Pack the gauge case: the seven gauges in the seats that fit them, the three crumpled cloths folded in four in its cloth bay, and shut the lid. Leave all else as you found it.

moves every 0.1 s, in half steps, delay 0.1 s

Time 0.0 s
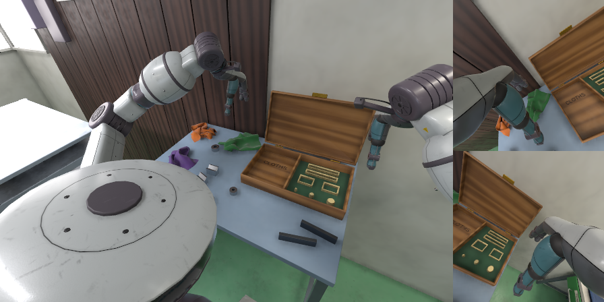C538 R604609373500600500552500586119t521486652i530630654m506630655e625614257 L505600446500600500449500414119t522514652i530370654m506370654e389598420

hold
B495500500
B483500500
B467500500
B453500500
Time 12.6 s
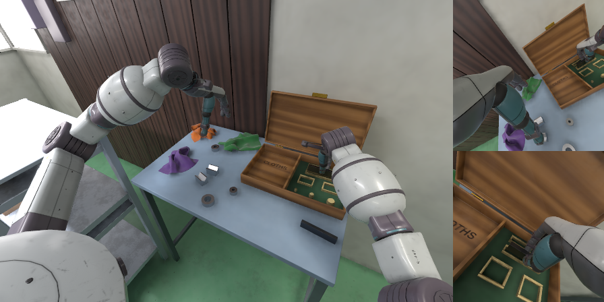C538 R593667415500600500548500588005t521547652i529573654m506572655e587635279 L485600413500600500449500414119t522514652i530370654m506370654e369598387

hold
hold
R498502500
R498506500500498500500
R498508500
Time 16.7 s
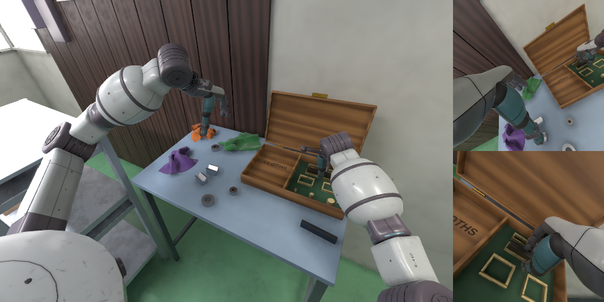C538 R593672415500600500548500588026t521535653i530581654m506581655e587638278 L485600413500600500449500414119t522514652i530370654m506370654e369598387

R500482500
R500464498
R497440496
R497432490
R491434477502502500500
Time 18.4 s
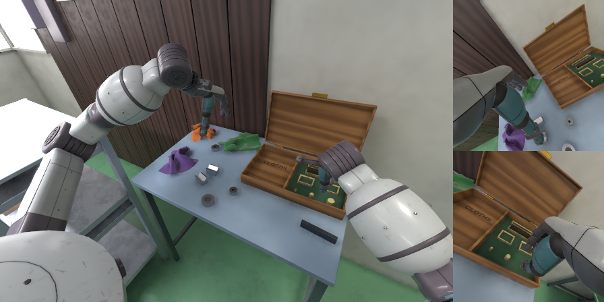C538 R580652380503600505554494584026t521535653i530581654m506581655e600633249 L485600413500600500449500414119t522514652i530370654m506370654e369598387

R500500500
hold
Rt500495501i500507502m500496497
Rt499481503i497523504m501481482
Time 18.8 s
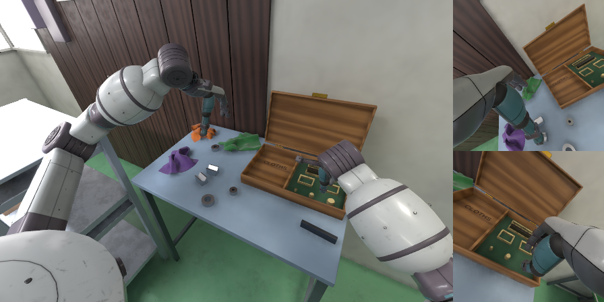C538 R580653380503600504554495584027t521534653i530583655m506581654e600633249 L485600413500600500449500414119t522514652i530370654m506370654e369598387

Rt500466502i494534502m502472459
Rt501462499i493538496m502478452
Rt501469496i495526495m502492463
Rm501499482
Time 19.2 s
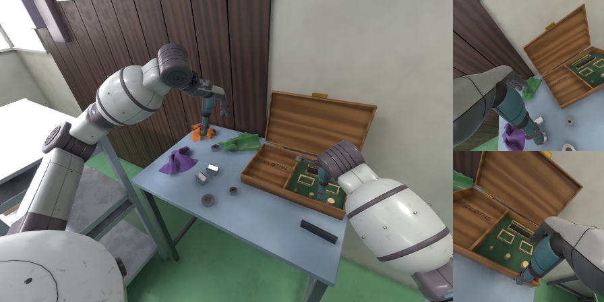C538 R580653380503600504554495584074t522493654i523624655m508553603e600633249 L485600413500600500449500414119t522514652i530370654m506370654e369598387

Rm500500493
Rm500501495
hold
R497500496t500508501i499489502m500501497
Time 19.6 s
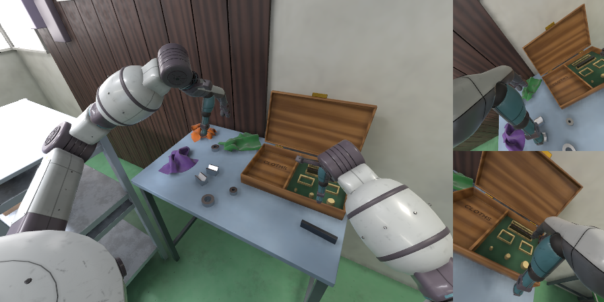C538 R580653380503600504554495584085t522486652i522629653m509554594e600633249 L485600413500600500449500414119t522514652i530370654m506370654e369598387

R497500490t500512501i499486502
R494502483t500513501i500485501
R490502475502502500500t500511500i500488500
R488502469t500511500i500489500
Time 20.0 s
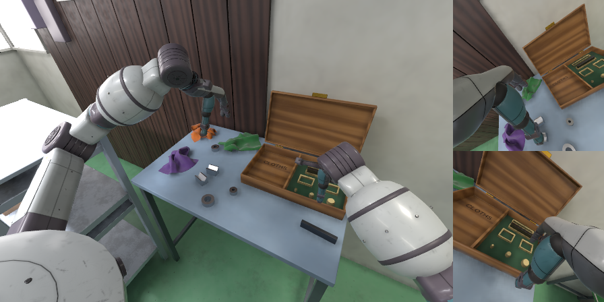C538 R579653377503600505554494584062t522501653i522612654m509554593e600633247 L485600413500600500449500414119t522514652i530370654m506370654e369598387

R487502467502502498500t500511500i500489500
R489502467t500511500i500489500
R487504467500502500500t500511500i500489500
R487502467500502500500t499511500i500490500
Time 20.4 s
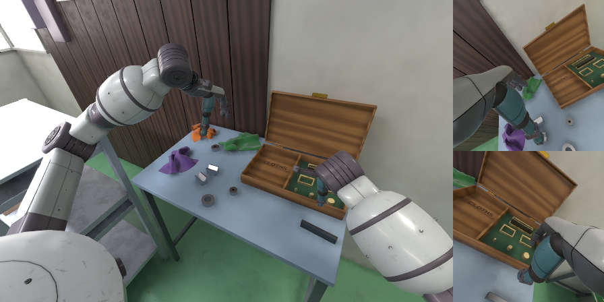C538 R576653370504600506556493583041t522514653i521598654m509554593e602633241 L485600413500600500449500414119t522514652i530370654m506370654e369598387

R488502469500502500500t500510500i501490500
R490502469502502500500t500510500i501490500
R489504467500502500500t500509500i500496500
R487504467500502500500t500508500i500496500
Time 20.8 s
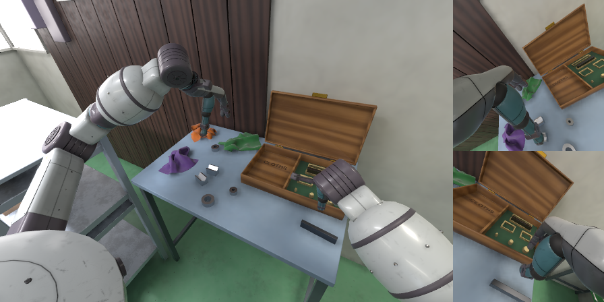C538 R574654364505600507556491582025t521525653i522587654m509554593e602634237 L485600413500600500449500414119t522514652i530370654m506370654e369598387

R487504467500502500500t500501500i500496500
R487504467500502500500t501511498i502484497m500500497
R488502469500502500500t500501500i500499500m500501500
R488502469502502498500t500502500i500499500m500500501
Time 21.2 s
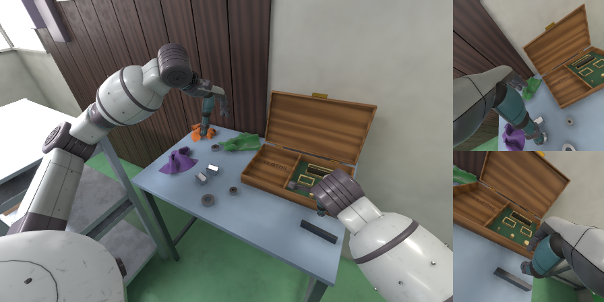C538 R572654358505600508558491581012t522533652i524577653m509554591e603634232 L485600413500600500449500414119t522514652i530370654m506370654e369598387

R488504469t500497501i499507502
R490508473500502500500
R493512477500504500500
R493516481
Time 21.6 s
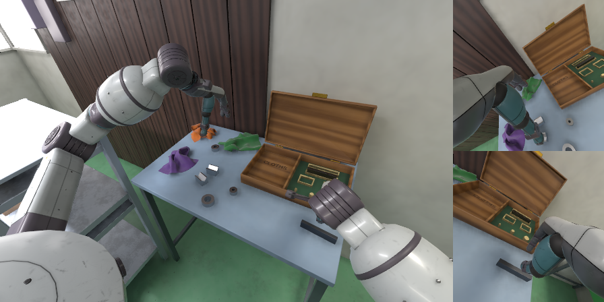C538 R569655352506599509559489580016t522532653i523583655m509554593e604634227 L485600413500600500449500414119t522514652i530370654m506370654e369598387

R494520485i500501500
R495524491
R497528494
R500532498
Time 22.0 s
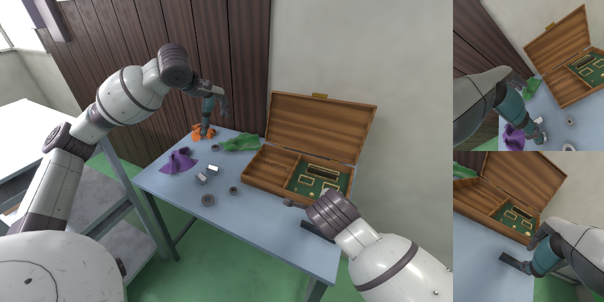C538 R568660349506599509559489580017t522531653i523584655m509554593e604635224 L485600413500600500449500414119t522514652i530370654m506370654e369598387

R502534500
R500530500
R500524500
R500516500
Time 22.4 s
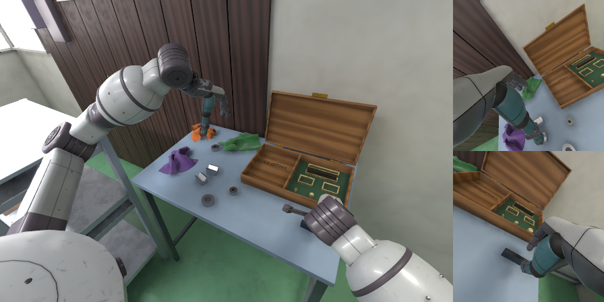C538 R568667349506599509560489580017t522531653i523584655m509554593e603638222 L485600413500600500449500414119t522514652i530370654m506370654e369598387

hold
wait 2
R500502500
R500506500
R498512500500502500500
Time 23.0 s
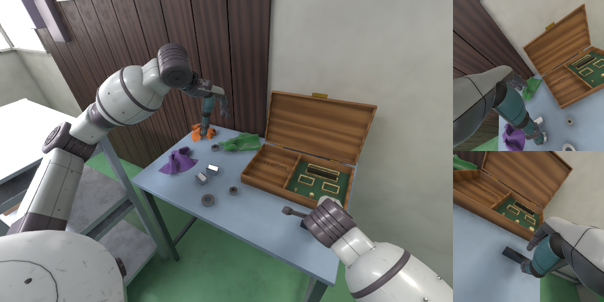C538 R568668349506599509560489580017t522531653i523584655m509554593e603639222 L485600413500600500449500414119t522514652i530370654m506370654e369598387

R498512500
R498512500500502500500
R500512500500502500500
R500514500500502500500
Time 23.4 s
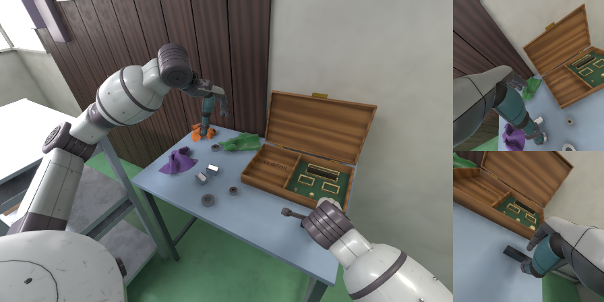C538 R568670349506599509561489579017t522531653i523584655m509554593e603640222 L485600413500600500449500414119t522514652i530370654m506370654e369598387

R500514500500502500500
R500512500500502500500
R500510500500502500500
R500510500500502500500
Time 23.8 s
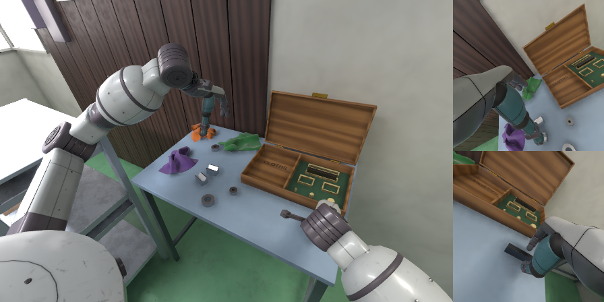C538 R568673349506599508562490578017t522531653i523584655m509554593e603641222 L485600413500600500449500414119t522514652i530370654m506370654e369598387

R500508500
hold
hold
hold
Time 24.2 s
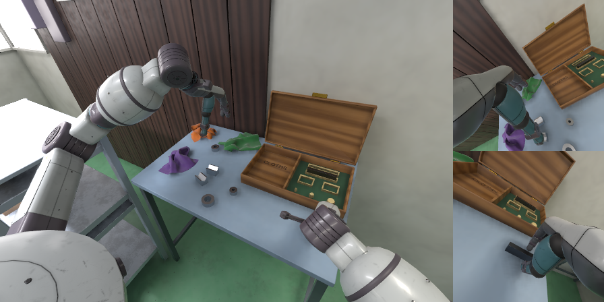C538 R568674349506599508562490578017t522531653i523584655m509554593e603642222 L485600413500600500449500414119t522514652i530370654m506370654e369598387

Rt500503500i500496500
Rt500505500i501494500
hold
Rt500504500i501494500
Rt499504500i500494500
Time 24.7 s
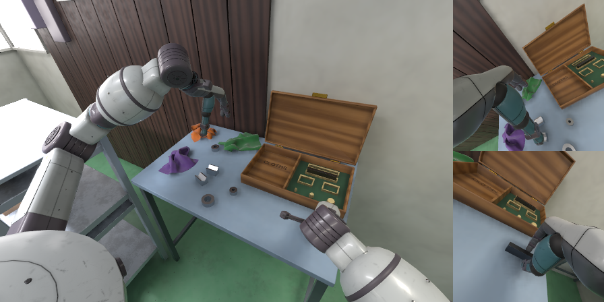C538 R568674349506599508562490578009t522536653i524578655m509554593e603642222 L485600413500600500449500414119t522514652i530370654m506370654e369598387

Ri500494500
Rt500504500
Rt500504500i500500499
Rt500504500
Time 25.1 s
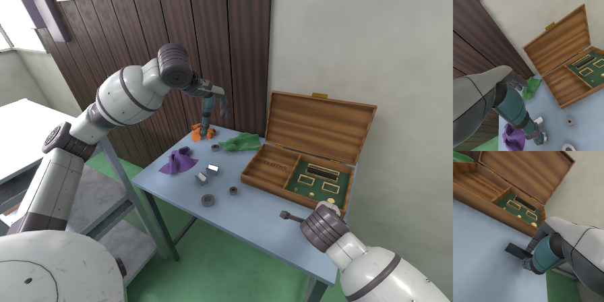C538 R568674349506599508562489578002t521541653i524574655m509554593e603641222 L485600413500600500449500414119t522514652i530370654m506370654e369598387

Rt500504500i500501500
Rt500504500
Rt500504500i500501500
Rt500505500
